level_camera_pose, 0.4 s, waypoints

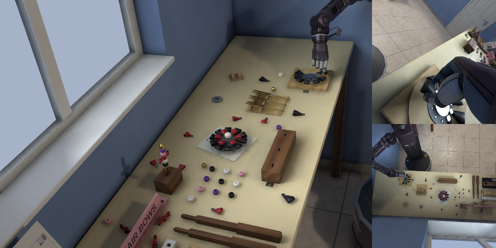R 449 973 1739, 0 100 -1, -16 -1 -99, 8, tips 12 24 105, 13 53 105, 6 37 59, -8 35 53, -18 34 48. Base. Camera 1021, -7 55 83, 99 13 0
R612743685500600499484499401008t500500500i500500500m500500500r500500500l500500500 B500500500

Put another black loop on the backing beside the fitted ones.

R613745685500600499484499401005t500503500i500498500
